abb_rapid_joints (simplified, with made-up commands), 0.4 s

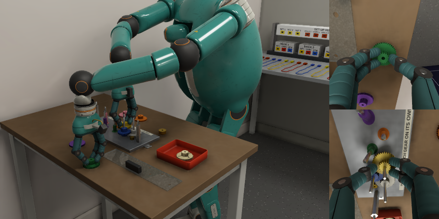R joints 94 -2 -82 51 84 -78 -132, 437 166 54, -1 0 -100, -91 -41 1, 20, tips 0 -21 146, 12 17 147, -12 16 147. L joints 71 44 -58 46 -104 80 38, 598 339 24, -1 0 -100, 91 41 -1, 13, tips 0 16 146, 12 -14 147, -12 -14 147. Torso joints 472. Base. Camera 741 1223 506, -38 -86 -35, -92 40 0
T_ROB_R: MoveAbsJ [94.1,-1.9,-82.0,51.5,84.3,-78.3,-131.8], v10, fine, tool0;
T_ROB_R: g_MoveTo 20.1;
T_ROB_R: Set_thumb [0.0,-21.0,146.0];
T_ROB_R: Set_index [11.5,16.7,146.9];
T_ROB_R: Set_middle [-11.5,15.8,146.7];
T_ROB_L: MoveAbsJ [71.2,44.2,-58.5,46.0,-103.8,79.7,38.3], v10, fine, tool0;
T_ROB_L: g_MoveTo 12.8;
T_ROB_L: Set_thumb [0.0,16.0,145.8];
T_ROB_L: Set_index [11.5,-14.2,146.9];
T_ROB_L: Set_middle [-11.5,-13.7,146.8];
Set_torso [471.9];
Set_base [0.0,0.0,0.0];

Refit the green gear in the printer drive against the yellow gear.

T_ROB_R: MoveAbsJ [94.4,-1.7,-81.7,52.0,84.4,-78.6,-131.6], v10, fine, tool0;
T_ROB_R: g_MoveTo 22.2;
T_ROB_R: Set_index [11.5,18.8,147.0];
T_ROB_R: Set_middle [-11.5,18.9,146.7];
T_ROB_L: g_MoveTo 0.0;
T_ROB_L: Set_thumb [0.0,6.6,141.9];
T_ROB_L: Set_index [11.5,-7.4,144.1];
T_ROB_L: Set_middle [-11.5,-7.5,144.6];
